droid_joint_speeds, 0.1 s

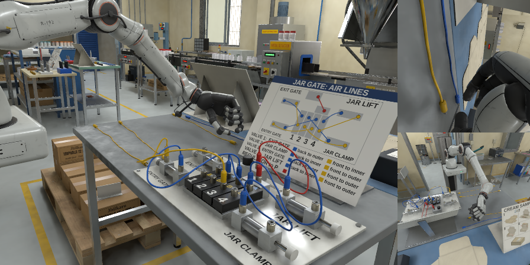R joints -11 71 60 114 -63 -108, 845 -83 43, -9 -81 -58, 99 -11 0, 11, tips 24 43 154, 25 90 156, 9 61 103, -14 57 91, -31 55 82. Torso joints 582. Base. Camera -2 -849 390, 63 72 -29, 76 -65 2

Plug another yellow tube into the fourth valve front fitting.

[0.00, 0.00, 0.00, 0.00, 0.00, 0.00, 0.92, 0.000, 0.000, 0.000, 0.000, 0.000, 0.000, 0.000, 0.000, 0.000, 0.000, 0.000, 0.000, 0.000, 0.000, 0.000, 0.000, 0.000, 0.000, 0.00]
